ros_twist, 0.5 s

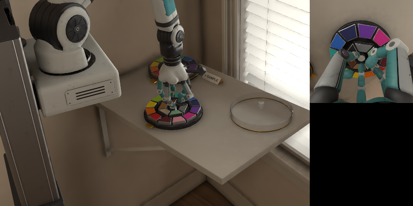R 432 211 54, 0 0 -100, -100 -6 0, 24, tips 0 -20 147, 26 -9 108, 12 16 147, -12 16 147, -25 -9 108. Base. Camera -103 -1139 956, 27 80 -53, 93 -37 -8

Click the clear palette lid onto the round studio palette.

twist: {linear: {x: 0.177, y: -0.101, z: 0.013}, angular: {x: 0.00, y: 0.01, z: -0.21}}
gripper: {position: 0.024}
thumb: {thumb_x: 0.000, thumb_y: 0.000, thumb_z: 0.000}
index: {index_x: 0.000, index_y: 0.000, index_z: 0.000}
middle: {middle_x: 0.000, middle_y: 0.000, middle_z: 0.000}
ring: {ring_x: 0.000, ring_y: 0.000, ring_z: 0.000}
little: {little_x: 0.000, little_y: 0.000, little_z: 0.000}
cmd_vel: {linear: {x: 0.000, y: 0.000}, angular: {z: 0.000}}
